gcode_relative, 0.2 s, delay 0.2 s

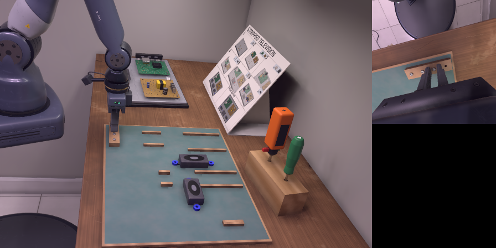R 301 -117 36, 0 1 -100, 32 95 0, 17. Base. Camera -112 -1053 635, 51 71 -48, 85 -51 14

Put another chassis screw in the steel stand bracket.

G91 G1 X0.0 Y0.0 Z0.0 A0.0 B0.0 C0.0 S0.0
